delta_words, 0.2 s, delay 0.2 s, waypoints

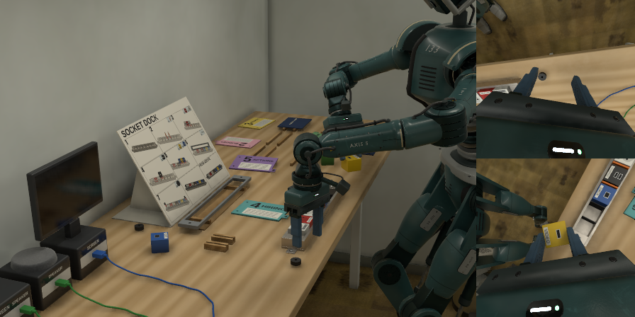R 321 628 1862, 17 85 -50, -95 1 -31, 43. L 142 652 1360, 1 100 -1, -68 0 -74, 66. Base. Camera 757, -1 32 95, 100 2 0

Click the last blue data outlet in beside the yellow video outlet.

R right 0 cw 1 close 10 L down 1 near 1 tipaway 0 close 1 B515550435
